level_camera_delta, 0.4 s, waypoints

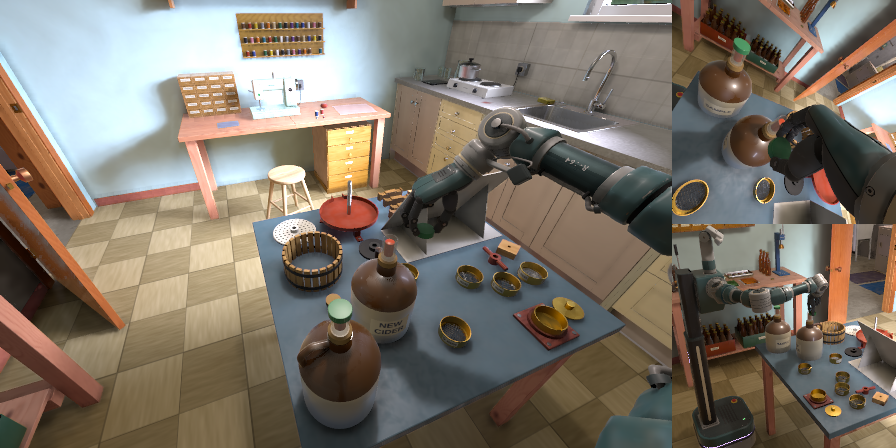R 189 362 470, -1 100 1, -100 -1 -2, 31, tips 16 22 124, 24 67 125, 5 70 125, -10 43 56, -22 41 51. Base. Camera 678, 0 60 80, 100 0 0

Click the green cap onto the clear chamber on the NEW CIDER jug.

R440485498500495500485t504541483i497479493m500478491r500499500l500500500 B500500500
